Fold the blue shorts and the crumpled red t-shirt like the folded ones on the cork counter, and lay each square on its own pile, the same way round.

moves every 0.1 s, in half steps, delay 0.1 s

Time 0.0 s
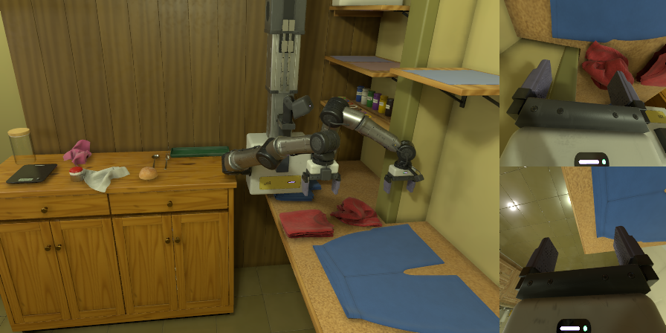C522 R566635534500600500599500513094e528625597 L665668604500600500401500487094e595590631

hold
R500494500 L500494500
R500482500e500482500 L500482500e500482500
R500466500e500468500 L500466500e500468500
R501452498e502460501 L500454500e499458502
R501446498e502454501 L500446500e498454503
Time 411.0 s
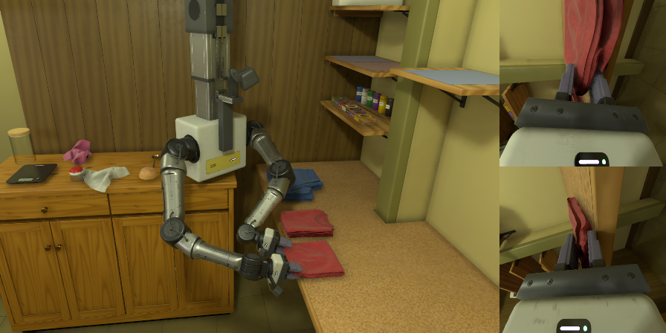C522 R552710522596524516476597496015e436691553 L548710557596524486476597507023e543658623

R500508500500500500492 L498508499
hold
R500502500500500500500
hold
hold
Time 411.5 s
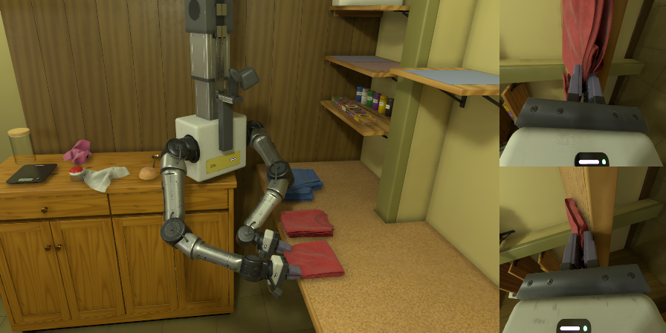C522 R552711522596524516476597496008e437691554 L547711557596524486477597507008e542660623

L500502500
hold
hold
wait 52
R502492501500500507500 L500492500500500507500
R502482501498500513500 L502482501498500516500
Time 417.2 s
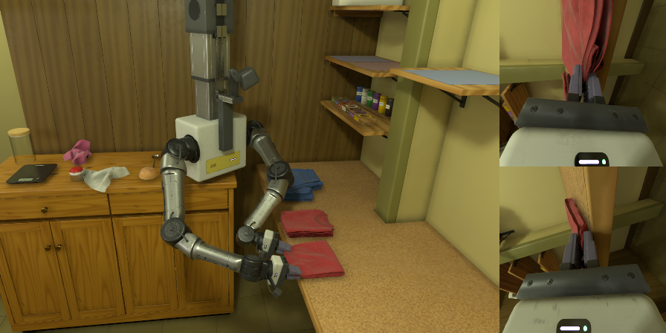C522 R552711522596524516476597496008e436691554 L547711557596524486477597507008e541660623

R504474498497500518500 L504472498497500518500e528468503
R504472498497500518500 L506470499498500516500
R504466501498500516500 L504468501498500516500
R502466501498500516500 L504466501497498518500
R504462501497500518500 L504462501497500518500
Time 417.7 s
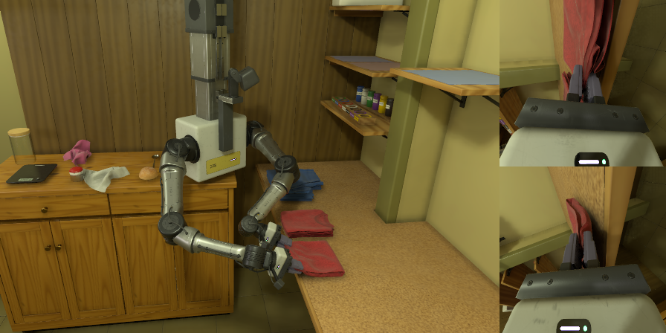C522 R553705522591538515463593494008e436681547 L548705557591538486462592506008e549653624

R504460498497500518500e508442476 L506460499498500516500
R506460499497500518500 L507460500498500516500
R504462501499498519500 L506462499498500516500
R506462502500498517500 L506462502498500516500
R506462502498500516500 L504462501497500518500
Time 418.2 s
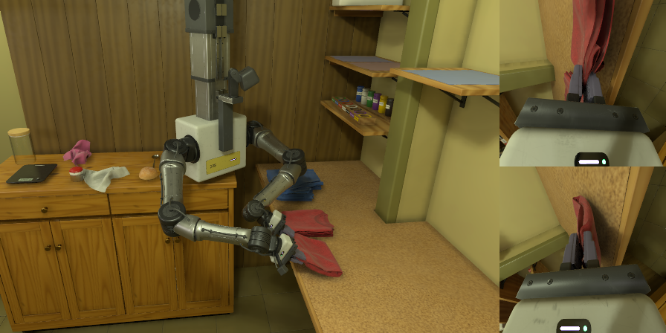C522 R554694522584553514448585492008e438667542 L549694557584552485448585504008e556646627

R504462501497500518500 L506462502497500518500e525476513
R506462502498500520500 L507464500499500519500e524472515
R507462500498500520500 L507464500498500520500
R509460501498500520500 L507462500498498520500
R509464501498500520500 L509462501499498519500
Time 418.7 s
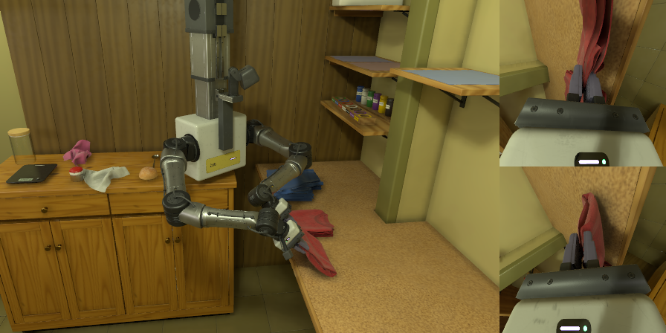C522 R556684522574566513435575490008e443655540 L551684557574565483434575502008e563639631

R509460501498500520500 L509460501499500519500
R507460500498500520500 L510462500498500520500
R509460501498498520500 L507462500496500519500
R507464500498500520500 L507464500496500519500
R506466502498500520500 L504466501498500520500
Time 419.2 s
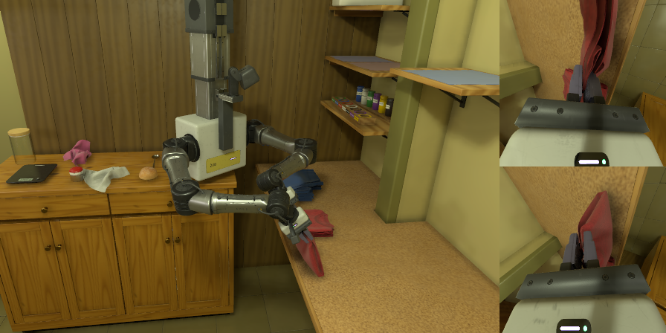C522 R558673523560579511422561489008e452644541 L553673558561577482421562500008e569635635

R503466500498500520500 L504466501498500520500
R502468501498500520500 L503468500499500519500
R500470503497500518500 L500470503498500516500
R500470507497500515500 L500472507498500516500
R497470510498500516500 L499470512498500516500
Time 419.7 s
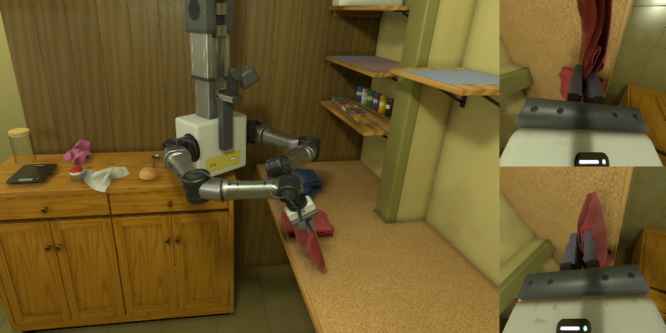C522 R559664523545589509412546487008e461635544 L554664558546587480412547499008e572633638

R498470513498500516500 L498470513498500516500
R497474518498500516500 L497474518497500515500e517488517
R496478522498500516500e518468513 L496478522498500513500
R495484524498500516500e516470512 L495482524499500514500
R495486521497500515500 L495488524498500516500
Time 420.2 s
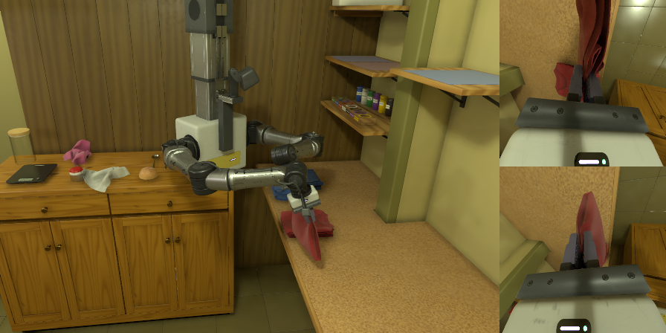C522 R558657527532595508406532487008e466627547 L553657562534592478406534498008e577631642

R496496526499500512500 L495496524499500512500
R495498531500500507500 L496500529500500507500
R494500535500500507500 L494500535500500507500
R495500538500500507500 L496500539500500507500e525494530
R495500545500500507500 L496500544500500507500e525480533
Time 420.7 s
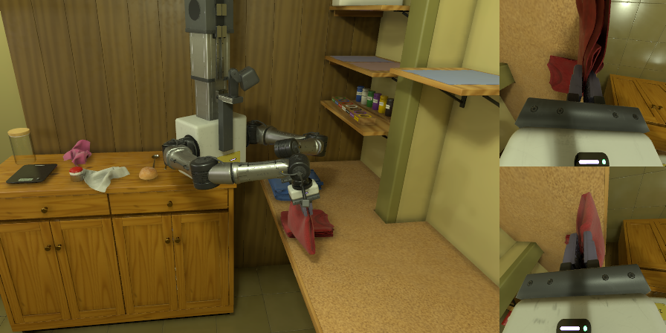C522 R556656535522597506404523487008e467624548 L552655570524594477403524498008e582632648

R493500547500500507500 L494500550500500507500e528486537
R493500551500498507500 L493500551500500507500e528502537
R492500556500498507500 L493502554500500507500
R492500559500500507500 L492500556501500506500
R494500557 L492500559501500506500
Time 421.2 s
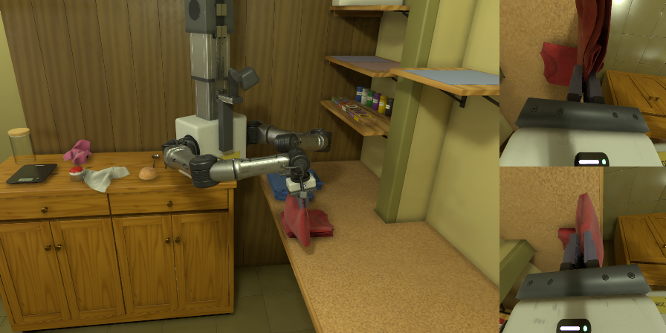C522 R554656548516599505402517486008e466623548 L550656583518595476402518498008e589631658

R492500559500500507500 L492500559500500507500
R491498557500500507500 L492500559500500507500
R492498559500500507500e510488507 L492500559500500507500
R492500556500500507500e511486508 L493500554501500506500
R493500554500500507500e513488509 L493500551501500506500
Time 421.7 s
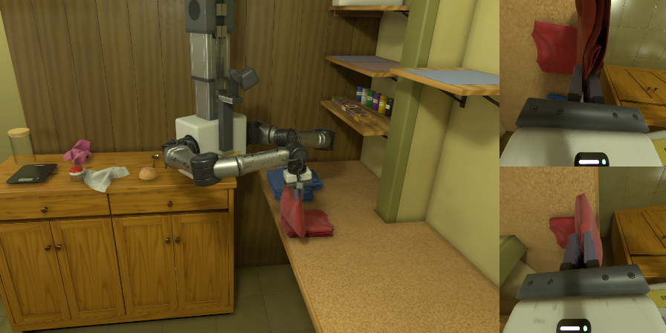C522 R552655564511599505402511486008e468621548 L548656599513596475401512497008e595633668

R493500551500500507500 L493500551500500507500
R493500547500500507500 L492500549500500507500
R494500543500500507500 L494500543500500507500
R495500538500500507500 L495500538500500507500
R495500534500500507500 L495500534500500507500
